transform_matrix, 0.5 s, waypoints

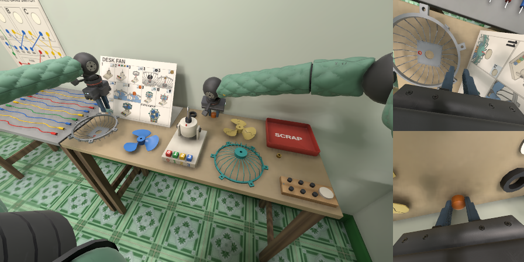R 838 205 17, 41 4 -91, -8 100 0, 30. L 605 694 81, 0 0 -100, 99 12 0, 20. Camera 140 38 509, 71 27 -65, 36 -93 0
right matrix: -0.909 -0.084 0.408 0.838 -0.075 0.996 0.037 0.205 -0.410 0.003 -0.912 0.017; gripper: 0.030
left matrix: -0.117 0.993 0.000 0.605 0.993 0.117 -0.004 0.694 -0.003 0.000 -1.000 0.081; gripper: 0.020

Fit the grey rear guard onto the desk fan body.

right matrix: -0.909 -0.084 0.408 0.819 -0.075 0.996 0.037 0.206 -0.410 0.003 -0.912 0.028; gripper: 0.000
left matrix: -0.117 0.993 0.000 0.605 0.993 0.117 -0.004 0.694 -0.004 -0.001 -1.000 0.081
